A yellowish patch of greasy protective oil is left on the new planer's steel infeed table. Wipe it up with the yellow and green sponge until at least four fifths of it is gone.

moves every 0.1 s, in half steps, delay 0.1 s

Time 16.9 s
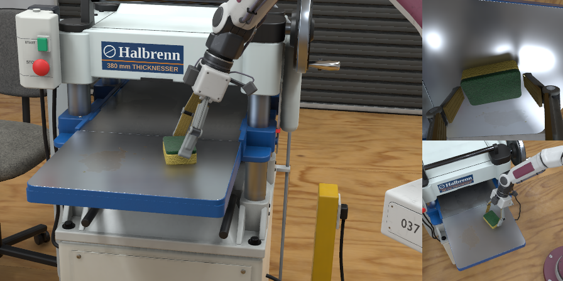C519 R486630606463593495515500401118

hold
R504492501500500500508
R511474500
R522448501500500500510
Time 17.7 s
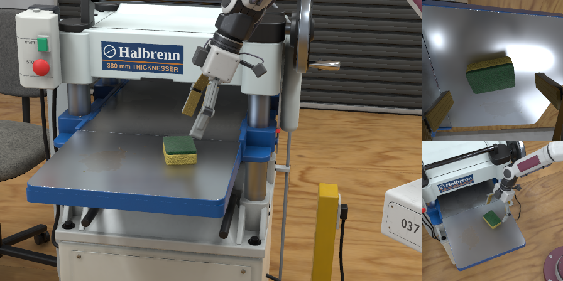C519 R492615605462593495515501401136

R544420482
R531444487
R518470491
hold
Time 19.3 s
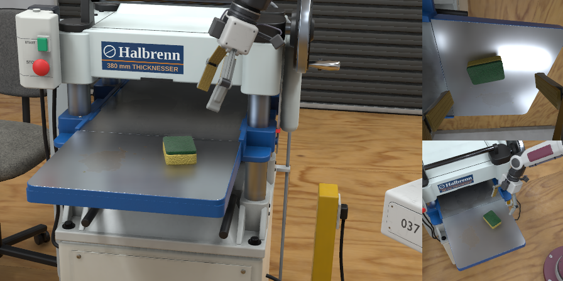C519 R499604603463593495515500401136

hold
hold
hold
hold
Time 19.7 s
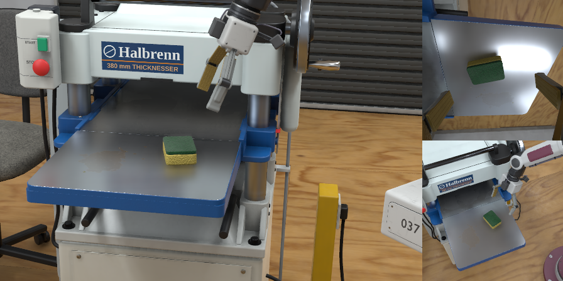C519 R499604603463593495515500401136

done
